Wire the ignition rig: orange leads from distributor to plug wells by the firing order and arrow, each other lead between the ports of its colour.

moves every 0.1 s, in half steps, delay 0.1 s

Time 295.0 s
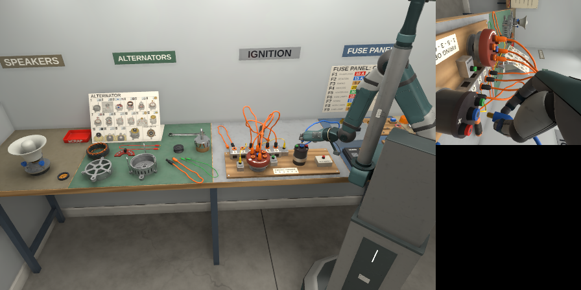C535 R607712562488563577401483498003t516534624i516559625m506545562e658595511

R502506501
R502512501
R504514502
R504512502
R502506501
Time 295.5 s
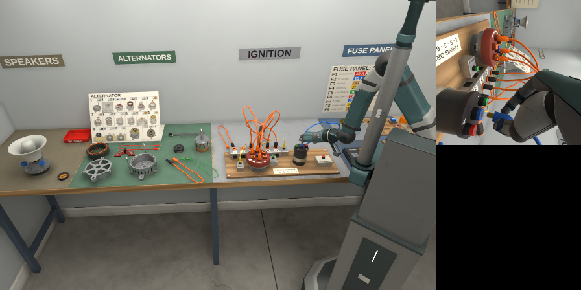C535 R607714563488562577401483498003t516534624i516559625m506545562e657596513

R502502501500500500500
hold
hold
R500502500
R501504498
R501504498
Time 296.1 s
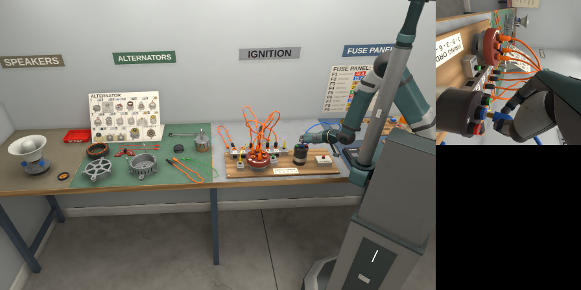C535 R608715563488562577401483499003t516534624i516559625m506545562e656597513

R500504500
R500504500
R498506499
R496506498
R496504500
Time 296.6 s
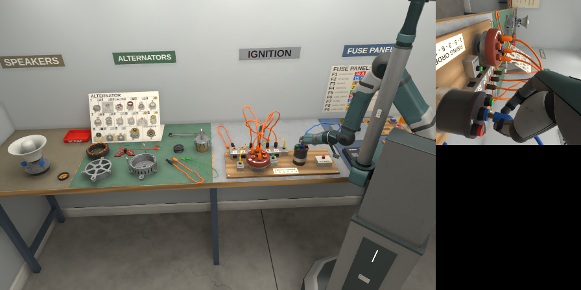C535 R607716563488562577401483498003t516534624i516559625m506545562e655599514

R496506498t501519493i503482493
R500506496t501522492i503479492
R504508497t503525490i504476490
R504508500t504527488i504473487
R504508502t505529487i506469485
